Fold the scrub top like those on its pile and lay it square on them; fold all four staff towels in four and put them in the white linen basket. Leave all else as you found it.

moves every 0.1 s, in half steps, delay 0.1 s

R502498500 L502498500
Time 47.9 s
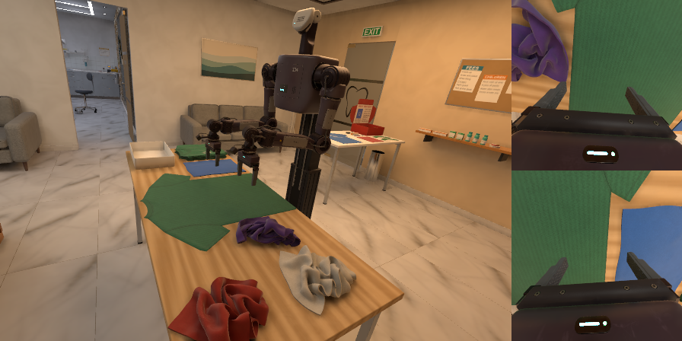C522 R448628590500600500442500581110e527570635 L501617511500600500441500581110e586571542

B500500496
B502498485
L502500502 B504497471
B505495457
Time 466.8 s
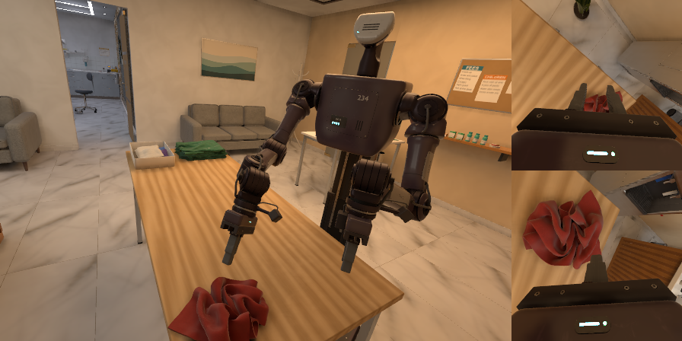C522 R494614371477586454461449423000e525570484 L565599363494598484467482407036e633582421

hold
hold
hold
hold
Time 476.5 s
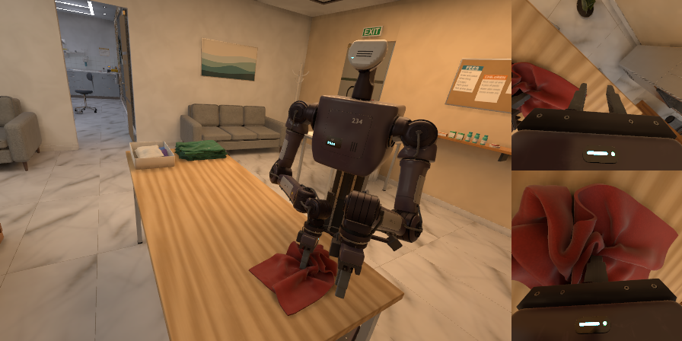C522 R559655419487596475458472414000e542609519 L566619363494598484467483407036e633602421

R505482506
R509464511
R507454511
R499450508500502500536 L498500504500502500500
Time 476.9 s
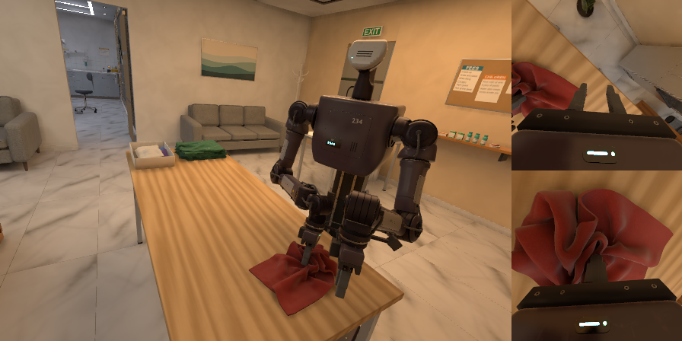C522 R560649420487596475458472414000e544609520 L566619363494598484467483407036e633602421

R488444505506506497500 L493504509502512498500
R480440502510510495500e542504474 L483510514506522497500
R470444497511514493500e537500465 L476516518506526497500
R459452492511514493500 L472520523506528497500
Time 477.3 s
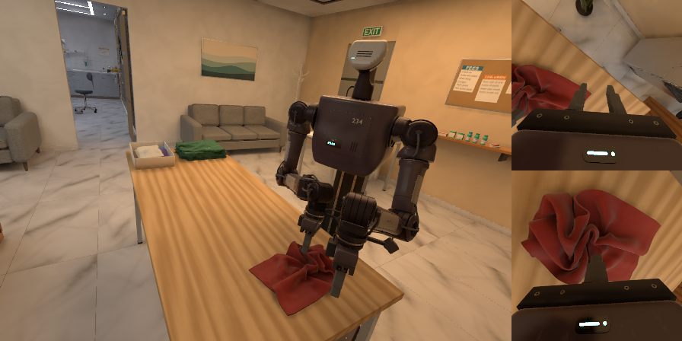C522 R556636420489598482451479416009e551610516 L562622365494599488455486412036e630603423

R453470492509514493500 L472520523506526495500
R447486493508514495500 L474518520506522495500
R439494491508514495500 L476518518504520498500
R435496490508514495500 L475520516504522498500
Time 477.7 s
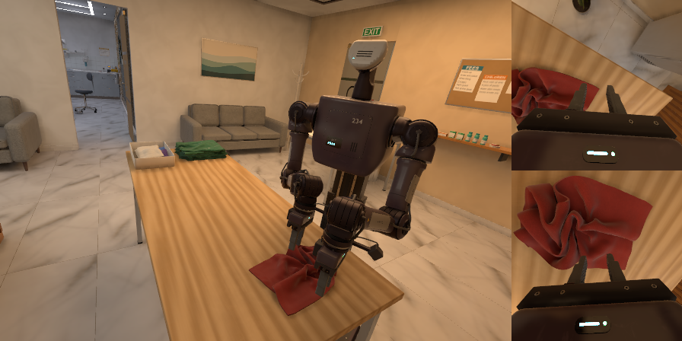C522 R544632418493599490441487420036e554608509 L556626369495600493439491421036e625603426

R433496490508514495500 L473522516506522495500
R433498488508514495500 L471524517506520495500
R432506486506514495500 L468526521504520496500
R434514486506514495500 L466528521504522496500
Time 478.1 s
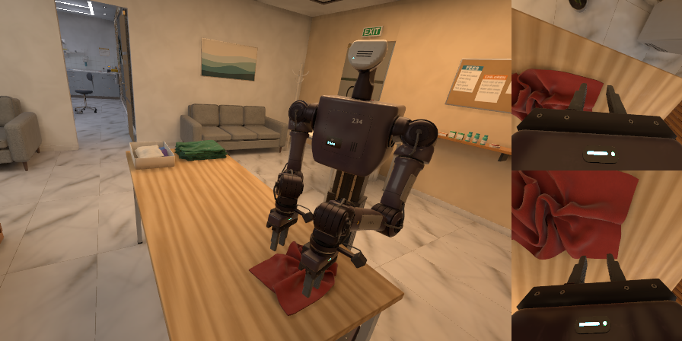C522 R529633415496600496433494426036e552606501 L550632373498600497427496432036e620602427

R434524484506512495500 L462530523504524496500
R438530483506512495500 L462532523504522496500
R461520489 L475520516
R488504497500502500500 L493504507500504500500
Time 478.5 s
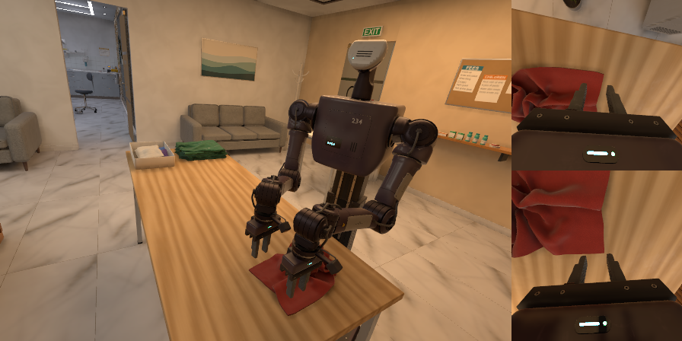C522 R517638411500600500427500432036e548603494 L542638377501600500418501443036e614600428

hold
hold
hold
hold
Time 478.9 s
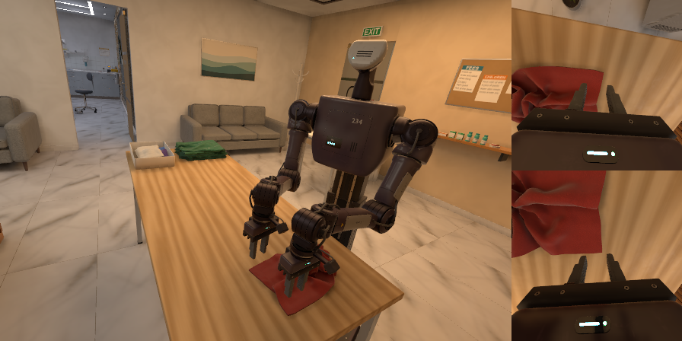C522 R517638411499600500427500432036e548603494 L543638377500600500418500443036e614600428

R498500500 L500500500
R498502498 L500500500
hold
hold
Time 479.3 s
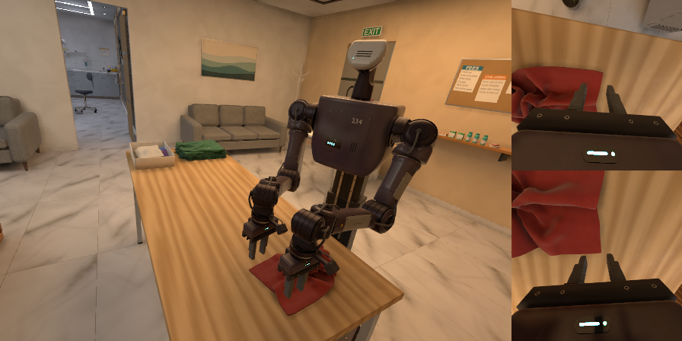C522 R516639411499600500427500432036e547603494 L542638377500600500418500443036e614600428

R500516504500500498500 L500516502502502500500
R500534504502500498500 L498534504502504498500
R500542504504500498500 L499542506502504496500
R498542504 L498542504502504496500
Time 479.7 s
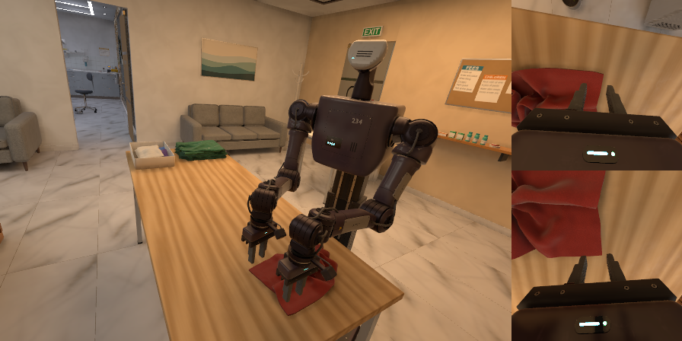C522 R516645411501600502427502432036e547603494 L542645377502600501416502445036e613600429

R498542504502498498500 L498542504502504498500
R501542506502498498500 L499540506500504498500
R500540504502498498500 L499540506502504498500
R498538504502500498500 L499538506502504498500
